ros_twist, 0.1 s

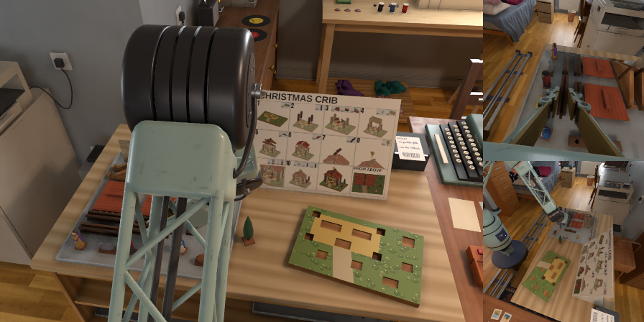R 794 267 58, 0 71 -71, 100 0 0, 21. Base. Camera 184 -90 888, 73 13 -67, 16 -99 -2

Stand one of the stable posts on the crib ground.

twist: {linear: {x: 0.000, y: -0.002, z: 0.024}, angular: {x: 0.00, y: 0.00, z: 0.00}}
gripper: {position: 0.000}
cmd_vel: {linear: {x: 0.000, y: 0.000}, angular: {z: 0.00}}
